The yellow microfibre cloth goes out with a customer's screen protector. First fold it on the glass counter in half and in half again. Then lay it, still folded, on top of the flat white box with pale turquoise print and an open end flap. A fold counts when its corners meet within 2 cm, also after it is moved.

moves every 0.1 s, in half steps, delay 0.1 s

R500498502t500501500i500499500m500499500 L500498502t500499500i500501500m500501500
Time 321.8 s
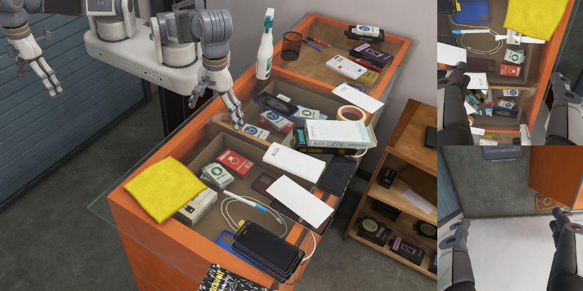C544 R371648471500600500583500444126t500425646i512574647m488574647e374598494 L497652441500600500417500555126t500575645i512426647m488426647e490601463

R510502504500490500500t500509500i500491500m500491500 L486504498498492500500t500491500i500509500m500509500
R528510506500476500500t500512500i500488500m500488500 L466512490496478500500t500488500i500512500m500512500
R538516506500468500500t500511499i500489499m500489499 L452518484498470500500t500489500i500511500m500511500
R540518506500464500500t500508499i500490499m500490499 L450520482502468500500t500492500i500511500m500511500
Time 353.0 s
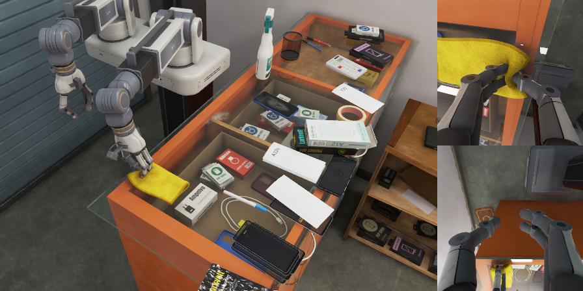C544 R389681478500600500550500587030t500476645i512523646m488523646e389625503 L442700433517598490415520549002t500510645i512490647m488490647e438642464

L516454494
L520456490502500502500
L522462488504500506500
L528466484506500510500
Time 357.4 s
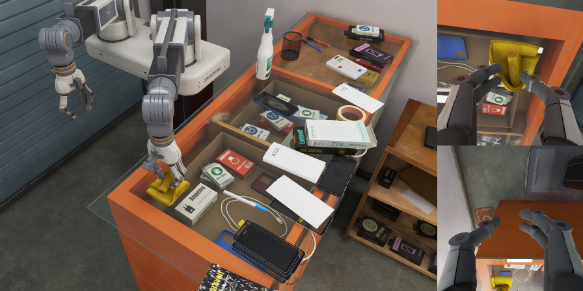C544 R389681478500600500550500587030t500476645i512523646m488523646e389625503 L465690417500600500413500550029t500523646i512478647m488478647e464632442

L498478504t500501500
L496482504
L490486508
L484490512
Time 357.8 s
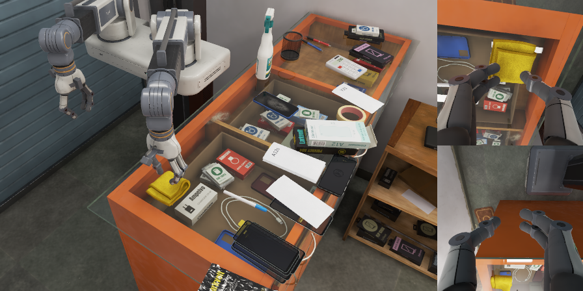C544 R389681478500600500550500587030t500476645i512523646m488523646e389625503 L465685417500600500413500550032t500525646i512476647m488476647e464628442

L488494510
hold
hold
hold
hold
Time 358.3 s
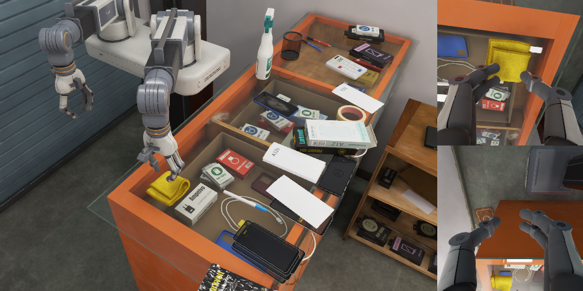C544 R389681478500600500550500587030t500476645i512523646m488523646e389625503 L463685418500600500413500550032t500525646i512476647m488476647e462628443

L488502512492506490500
L478506520482510478500
L474510524478510472500
L476510524478510472500
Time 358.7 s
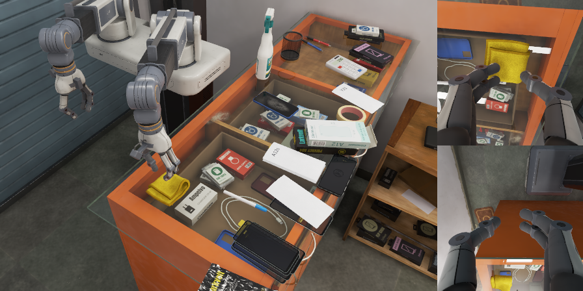C544 R389681478500600500550500587030t500476645i512523646m488523646e389625503 L460686420510599492416513553032t500525646i512476647m488476647e457629449

L478512522480510472500
L478514520482510472500
L480518518482510474500
L482520518484508476500
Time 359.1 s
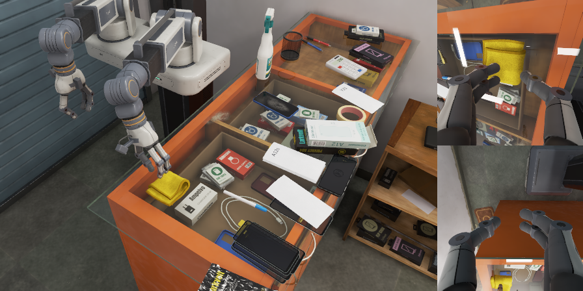C544 R389681478500600500550500587030t500476645i512523646m488523646e389625503 L456689424529593476426538556032t500525646i512476647m488476647e444635462

L488520514488506482500
L494522506492504490500
L502524500
L506524498
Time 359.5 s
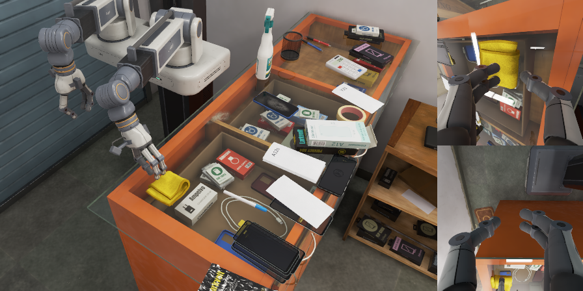C544 R389681478500600500550500587030t500476645i512523646m488523646e389625503 L454694426538587468433550555032t500525646i512476647m488476647e437642470

L508520496
L506516496
L504512498
L504508500
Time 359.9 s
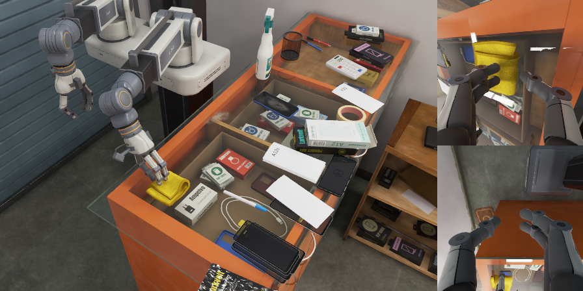C544 R389681478500600500550500587030t500476645i512523646m488523646e389625503 L455699424538587468433550555032t500525646i512476647m488476647e438646469

L502504502
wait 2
Lt500503501
L502500500500500498500t500498501i500505500m500505500
L502502500498500496500t500497501i500506500
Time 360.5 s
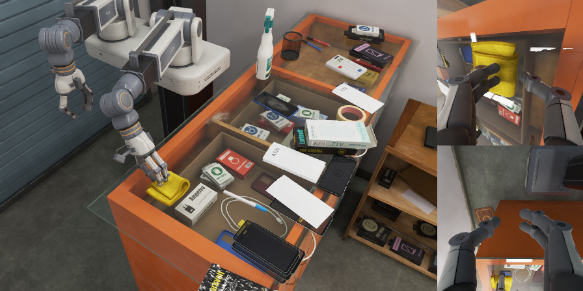C544 R389681479500600500550500587030t500476645i512523646m488523646e389625503 L456700424538587468433550555030t500523645i512476647m488476647e438647468

L500502502496500494500t500496501i500506500m500505500
L500502502494500494500t500496501i500506500m500506500
L502500500494500494500t500496501i500506500m500506500
L502500500494500494500t500496501i500506500m500506500
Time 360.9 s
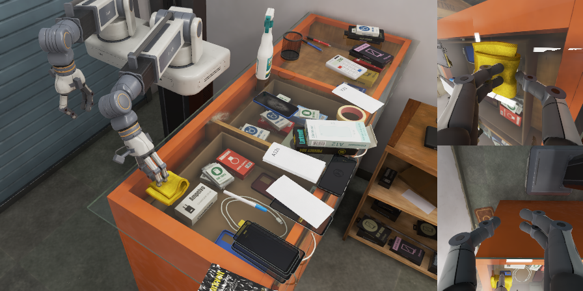C544 R389681479500600500550500587030t500476645i512523646m488523646e389625503 L456700424541584466435554554016t500516645i512483647m488483647e437649469

L500500502494500494500t500495500i500506500m500506500
L500500502496500494500t500494500i500507500m500506500
L500500502496500496500t500494499i500507499m500507499
L502500502496500496500t500494500i500508499m500508499
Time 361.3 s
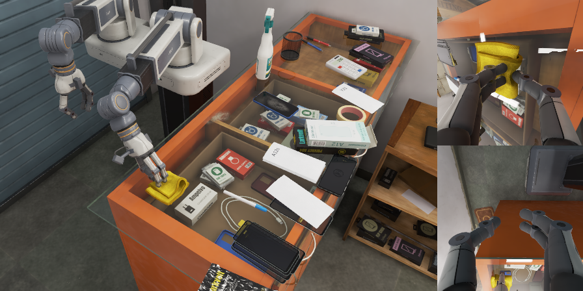C544 R389681478500600500550500587030t500476645i512523646m488523646e389625503 L456701424545581463437558552008t500512646i512488648m488487648e435650471

L502500502498500496500t500498499i500509498
L500500500498500498500t500495498i500506498m500506498
L500500500498500498500t500488494i500512495m500511495
Lt500482492i500516493m500515493
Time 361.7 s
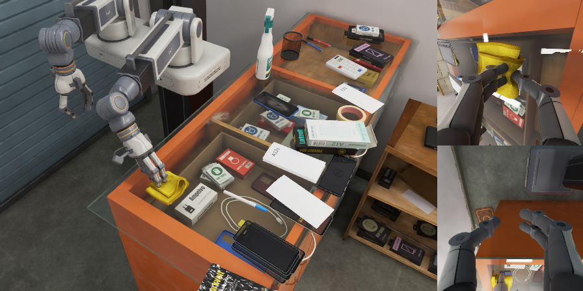C544 R389681479500600500550500587030t500476645i512523646m488523646e389625503 L456701424547580461439561551005t500511647i512490649m488489648e435651472

L502500502t500480491i500517492m500516493
hold
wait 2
L500498502
L502490500
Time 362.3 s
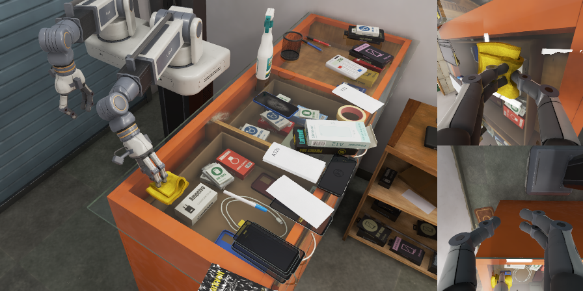C544 R389681479500600500550500587030t500476645i512523646m488523646e389625503 L456701424547579461439561550002t500509646i512490648m488490648e434652472

L502482500
L504472498
L506462496
L508458496
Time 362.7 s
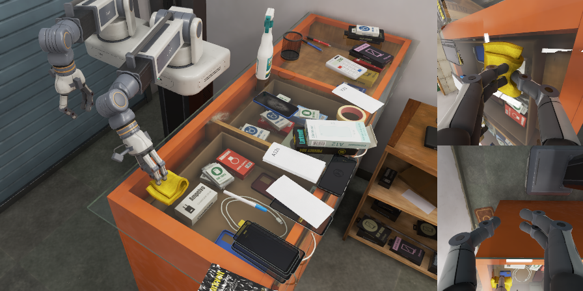C544 R389681478500600500550500587030t500476645i512523646m488523646e389625503 L457698423547579461439561550002t500509646i512490648m488490648e435649472

L508458496
L508456496
L508452496
L508448494
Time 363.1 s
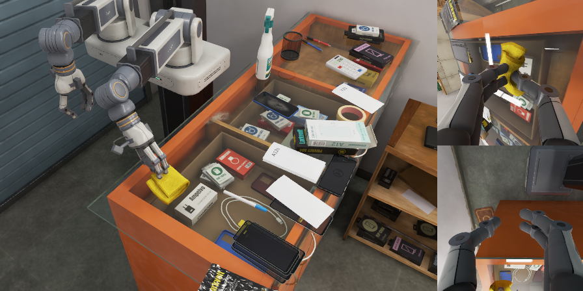C544 R389681478500600500550500587030t500476645i512523646m488523646e389625503 L459688422547579461439561551002t500509646i512490648m488490648e436642470

L510448494
L506466498
L502486500
hold
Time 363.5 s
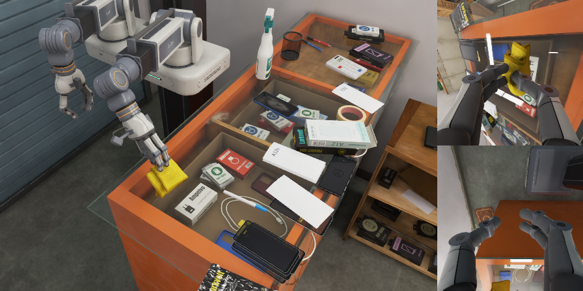C544 R389681478500600500550500587030t500476645i512523646m488523646e389625503 L460680421547579461439561551002t500509646i512490648m488490648e437635469

hold
hold
hold
hold
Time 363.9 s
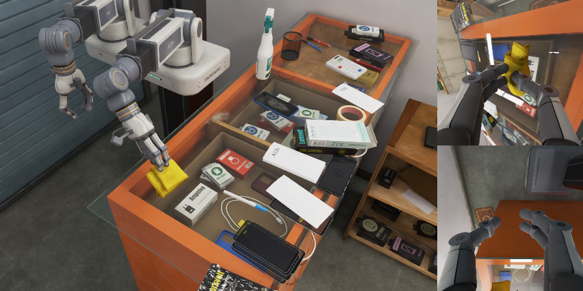C544 R389681478500600500550500587030t500476645i512523646m488523646e389625503 L460680421547579461439561551002t500509646i512490648m488490648e437635469

hold
hold
hold
hold
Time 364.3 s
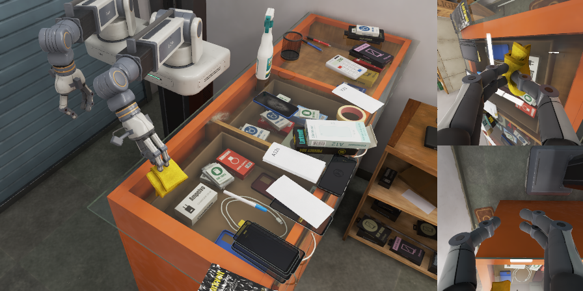C544 R389681478500600500550500587030t500476645i512523646m488523646e389625503 L460680421547579461439561550002t500509646i512490648m488490648e437635469

hold
L524484508500498500500
L548470514500494502500
L564466520500494504500
L572468522500492504500
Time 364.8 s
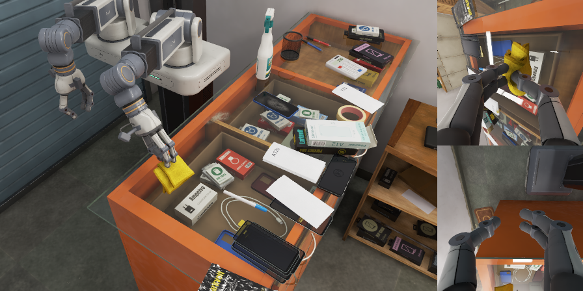C544 R389681478500600500550500587030t500476645i512523646m488523646e389625503 L467676422547580462437560549002t500509646i512491648m488490648e441633469

L578470522502492504500
L582468522502492504500
L588470524502490504500
L592470526500490504500
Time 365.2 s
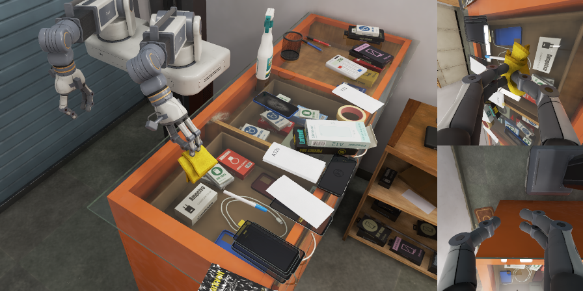C544 R389681478500600500550500587030t500476645i512523646m488523646e389625503 L484670427546582466432557546002t500509646i512491648m488490648e455627472

L596470528500490504500
L598472529502490504500
L598474529502490504500
L600476529502488506500
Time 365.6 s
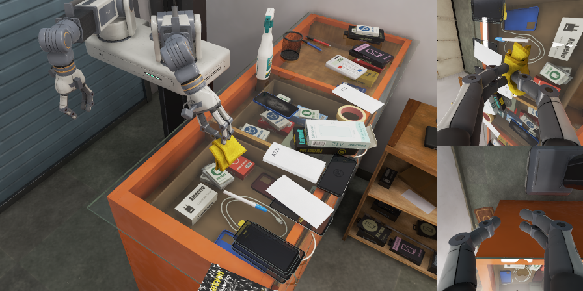C544 R389681478500600500550500587030t500476645i512523646m488523646e389625503 L505665433545584470427554541002t500509646i512491648m488490647e471622475

L600480529502488504500
L600482529502488504500
L600484529502488504500
L600486529502490504500
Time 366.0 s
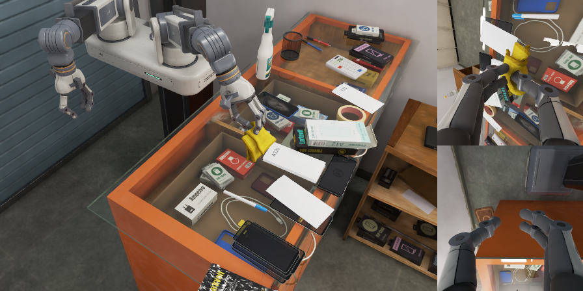C544 R389681478500600500550500587030t500476645i512523646m488523646e389625503 L526661439544586475421550536002t500509646i512491648m488490647e489617476

L596492528502490504500
L594494528500488502500
L596496528500488502500
L598496529502490504500
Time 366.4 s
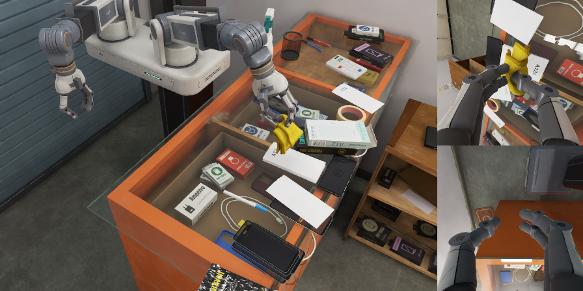C544 R389681478500600500550500587030t500476645i512523646m488523646e389625503 L545660444543588479418548531002t500509646i512491647m488490647e507615477

L600498529502490504500
L600498529502488502500
L600498529502488502500
L600496529502488502500
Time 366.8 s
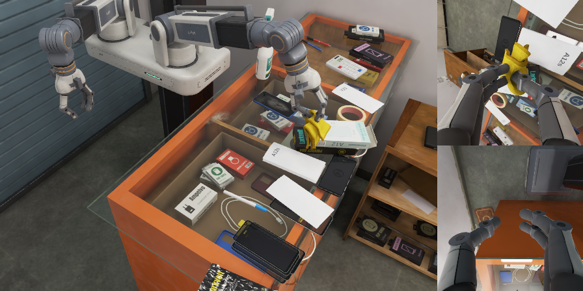C544 R389681478500600500550500587030t500476645i512523646m488523646e389625503 L569660450542589484414545524001t500509646i512492647m488490647e526614478

L598496529502488502500
L596498528502488502500
L594500528502488502500
L592498526502490502500
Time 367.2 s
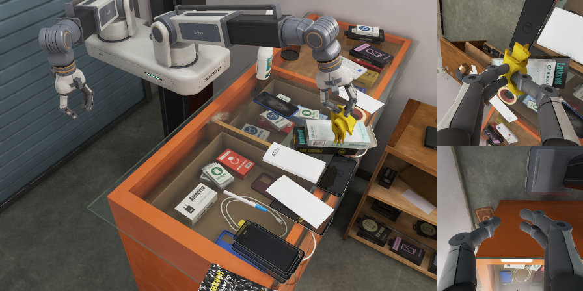C544 R389681478500600500550500587030t500476645i512523646m488523646e389625503 L591661456541591490411542517001t500509646i512492647m488491647e545612479

L588498526502490502500
L584498524502490502500
L578500522502490502500
L572500522502492500500
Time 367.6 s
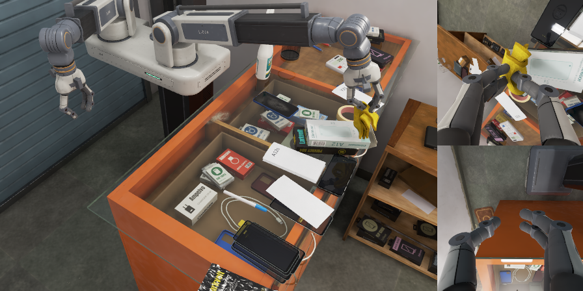C544 R389681478500600500550500587030t500476645i512523646m488523646e389625503 L610661461539592494409540511001t500510646i512492647m488491647e564612480

L564504520502492500500
L552508516500492500500
L530506510
L510500504
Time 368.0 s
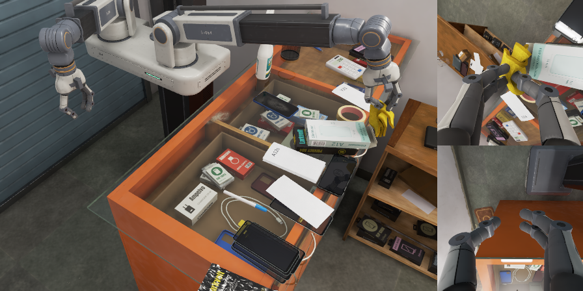C544 R389681479500600500550500587030t500476645i512523646m488523646e389625503 L623663465539592497408539506001t500510646i512492647m488491647e578612480

hold
hold
hold
hold
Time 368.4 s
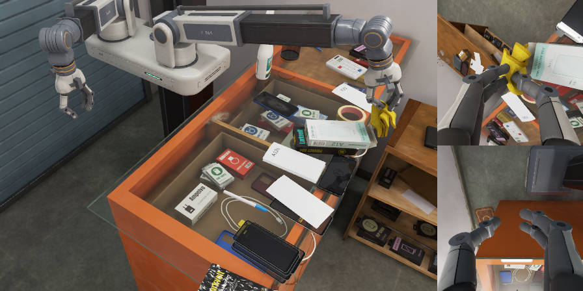C544 R389681479500600500550500587030t500476645i512523646m488523646e389625503 L623663465539592497408539506001t500510646i512492647m488491647e579613481

L498496502
L496494502
hold
L498496502
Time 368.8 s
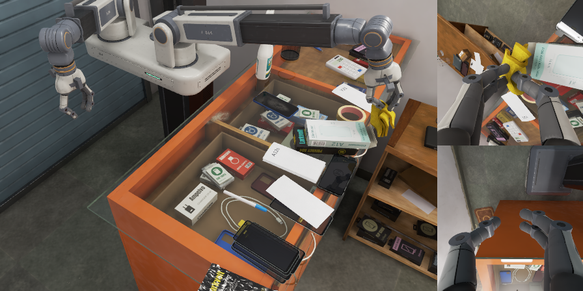C544 R389681478500600500550500587030t500476645i512523646m488523646e389625503 L623663465539592497408539506001t500510646i512492647m488491647e579613481

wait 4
L498500502
L490510504
L480524508
L472528508
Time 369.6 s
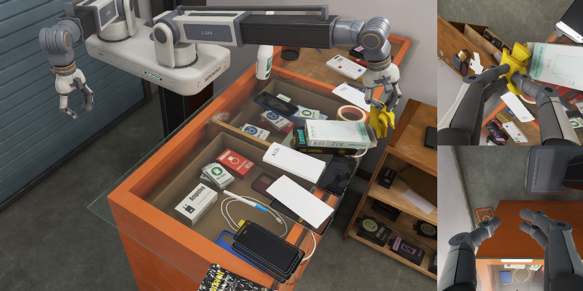C544 R389681479500600500550500587030t500476645i512523646m488523646e389625503 L622665466539592497408539506001t500510646i512492647m488491647e578614481

L466524508
L460520506
L454520504
L452520504
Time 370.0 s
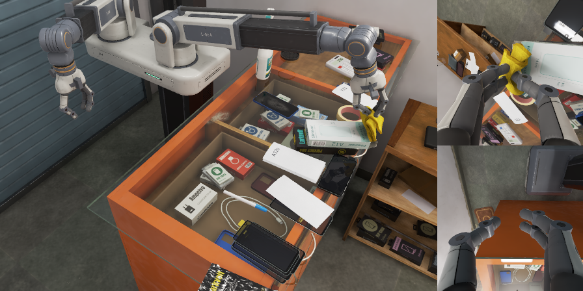C544 R389681479500600500550500587030t500476645i512523646m488523646e389625503 L614671467539592497408539506001t500510646i512492647m488491647e571619483

L452518506
L452516506
L452516506
L452516506
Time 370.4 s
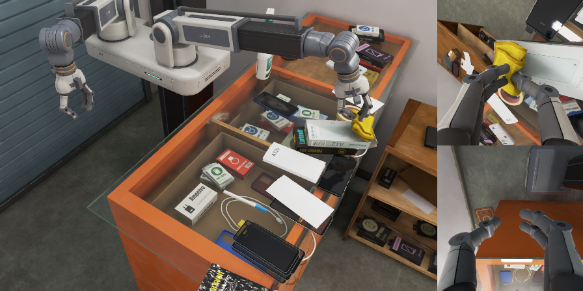C544 R390681478500600500550500587030t500476645i512523646m488523646e389625503 L604675467539592497408539506001t500510646i512492647m488491647e562623484

L452516506
L454516504
L456516504
L460516506
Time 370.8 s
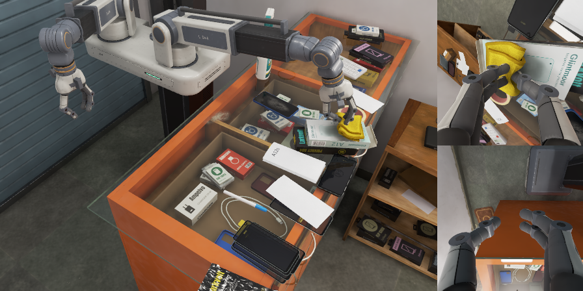C544 R389681478500600500550500587030t500476645i512523646m488523646e389625503 L595680468539592497408539506001t500510646i512492647m488491647e552627485

L466518506
L472516504
L478512502
L484510502
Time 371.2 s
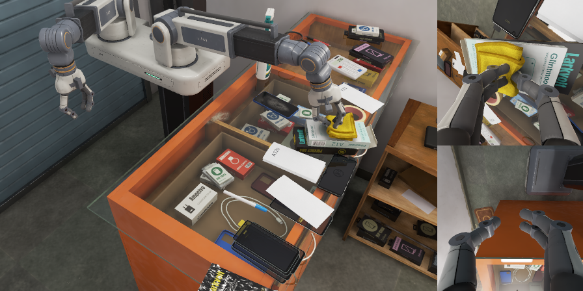C544 R389681478500600500550500587030t500476645i512523646m488523646e389625503 L588684468539592497408539506001t500510646i512492647m488491647e545631487

L490508502
L494504502
hold
hold
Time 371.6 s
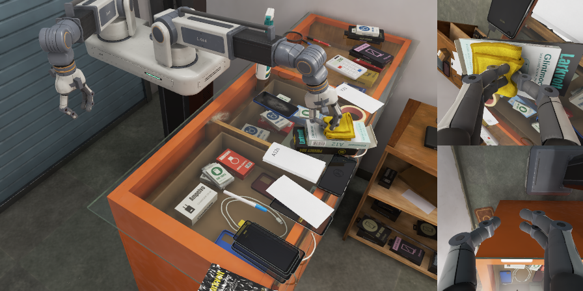C544 R389681479500600500550500587030t500476645i512523646m488523646e389625503 L586685469539592497408539506001t500510646i512492647m488491647e544633487

L498498502500500498500t500482491i500514494
L498498502500500494500t500486493i500510495m500511495
L496498502500500492500t500497497i500502498m500503498
L498498502500500492500t500502499i500498499m500499499
L498498502498500492500t500506499i500494499m500495499
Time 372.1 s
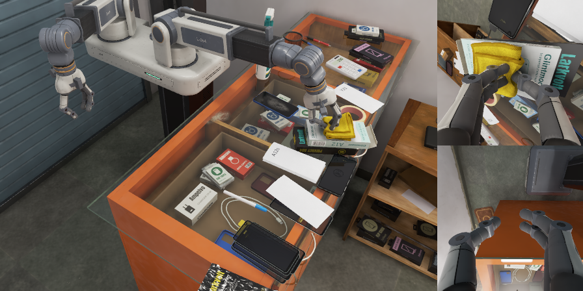C544 R389681478500600500550500587030t500476645i512523646m488523646e389625503 L586685469543590497410543507002t500510646i512491647m488490647e541633487

L498496502498500494500t500504500i500495500m500496500
L498496502500500494500t500506499i500492500m500493500
L500496502500500494500i500492500m500493500
L498494502t500504500i500494500m500494500
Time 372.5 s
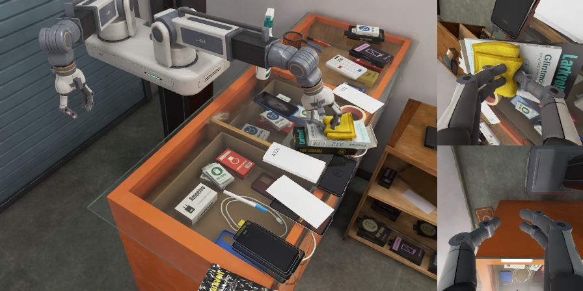C544 R389681478500600500550500587030t500476645i512523646m488523646e389625503 L586685469547588497412547506014t500516646i512486646m488486647e539635488

L498494502500500496500t500504500i500496500m500495500
L498494502
L498494502t500505500i500496500m500496500
L494490502
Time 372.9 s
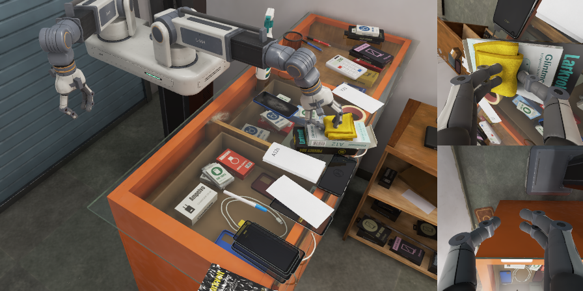C544 R389681478500600500550500587030t500476645i512523646m488523646e389625503 L586685469549587497413550507025t500521645i512480646m488479646e538635488

L490488502t500505500i500495500m500496500
L484480504t500505500i500495500m500495500
L482472504
L484466504t500505500i500495500m500495500
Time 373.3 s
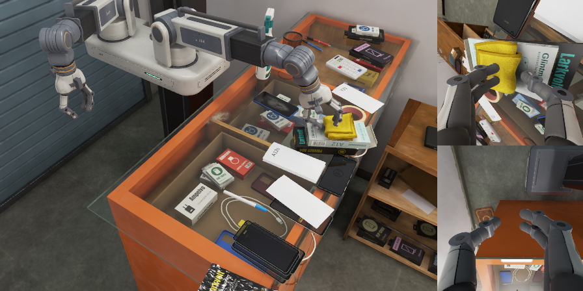C544 R389681478500600500550500587030t500476645i512523646m488523646e389625503 L584683469549587497413550507035t500527645i512474646m488475647e536633488

L492466502500500502500t500504500i500496500m500496500
L500464502500500508500t500505500i500495500m500495500
L506464502500500514500t500504500i500496500m500496500
L512462502502500520500t500504500i500496500m500496500
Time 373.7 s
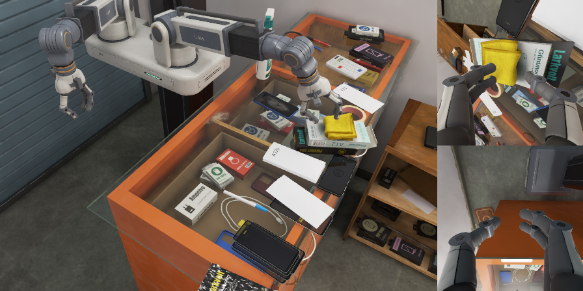C544 R389681478500600500550500587030t500476645i512523646m488523646e389625503 L582676469547588497412547507046t500532645i512469646m488469647e536627488

L516460500502500526500t500504500i500496500m500496500
L522456500502500530500i500496500m500496500
L524456500502500534500t500504500i500496500m500496500
L528458500504500534500
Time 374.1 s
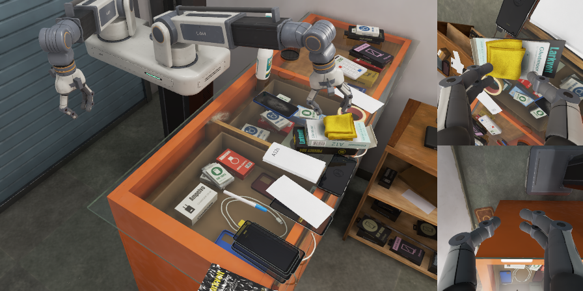C544 R389681478500600500550500587030t500476645i512523646m488523646e389625503 L585668469531595498405531507055t500537645i512465646m488465647e548616486

L528462500504500532500
L518474500502500520500
L506490502500500508500
hold
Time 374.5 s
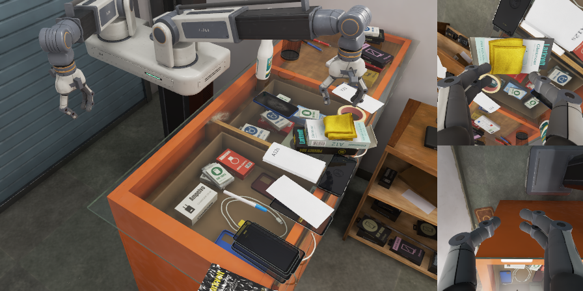C544 R390681478500600500550500587030t500476645i512523646m488523646e389625503 L591661468509600500401509507060t500539645i512462646m488463647e565607483

hold
hold
hold
L498496502
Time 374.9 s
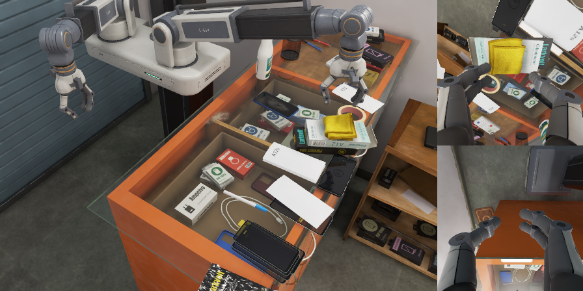C544 R389681478500600500550500587030t500476645i512523646m488523646e389625503 L591661468509600499401509507060t500539645i512462646m488462647e566608483

hold
hold
hold
hold
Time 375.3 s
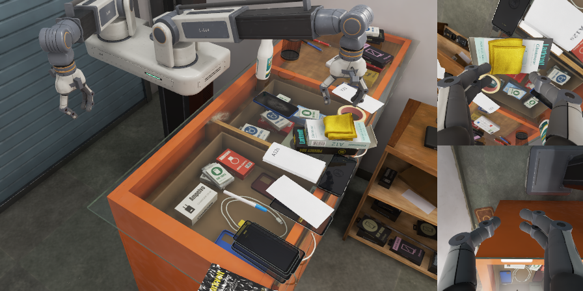C544 R389681478500600500550500587030t500476645i512523646m488523646e389625503 L591661468509600500401509507060t500539645i512462646m488462647e566607483

done
